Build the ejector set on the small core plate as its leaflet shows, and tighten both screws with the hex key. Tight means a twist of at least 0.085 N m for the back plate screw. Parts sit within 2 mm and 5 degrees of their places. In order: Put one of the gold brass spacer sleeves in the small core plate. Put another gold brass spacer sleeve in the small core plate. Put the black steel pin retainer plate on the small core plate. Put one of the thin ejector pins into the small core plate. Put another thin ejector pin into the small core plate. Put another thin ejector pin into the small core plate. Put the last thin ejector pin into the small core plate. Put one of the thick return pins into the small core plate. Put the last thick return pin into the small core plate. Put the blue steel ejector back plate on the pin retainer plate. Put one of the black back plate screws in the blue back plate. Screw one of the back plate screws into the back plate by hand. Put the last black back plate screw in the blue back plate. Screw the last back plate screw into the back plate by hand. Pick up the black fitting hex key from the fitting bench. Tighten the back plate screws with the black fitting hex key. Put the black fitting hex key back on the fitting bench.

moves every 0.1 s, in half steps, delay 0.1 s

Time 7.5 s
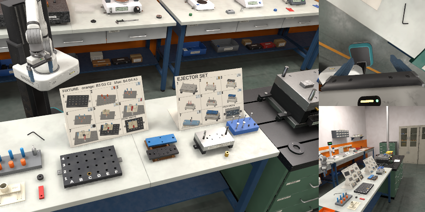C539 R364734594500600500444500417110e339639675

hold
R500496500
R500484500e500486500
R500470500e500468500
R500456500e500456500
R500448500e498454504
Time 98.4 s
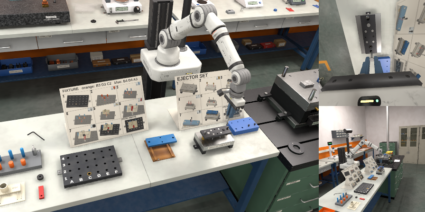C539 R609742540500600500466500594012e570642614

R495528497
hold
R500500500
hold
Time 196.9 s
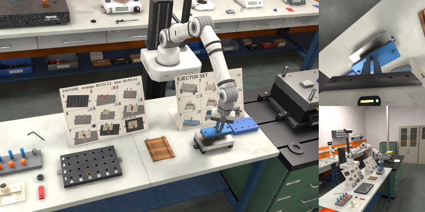C539 R599758532500600501407500537008e568651604

R498498499500614500500
R500498500500616500500
R500498500499616502500
R500498500499616502500
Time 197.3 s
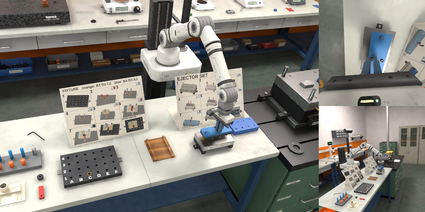C539 R599758532500600500462500593009e568651604

R500498500500592500500
R500498500500548500500
R500498500500514500500
hold
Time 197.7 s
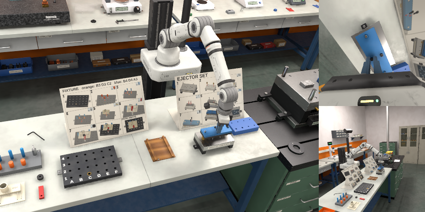C539 R599758532500600500503500600009e568651604

hold
R500498500500500500511
hold
hold
hold
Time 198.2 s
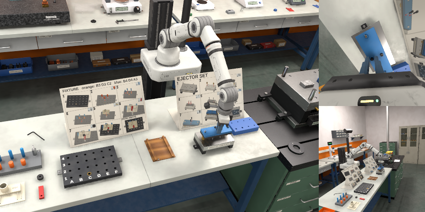C539 R599758532500600500503500600020e568651604

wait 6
R499502502
hold
hold
hold
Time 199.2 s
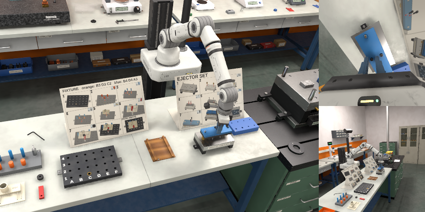C539 R599758532500600501503499600020e568651604

R500484500
R500466500
R500436500
R499414502
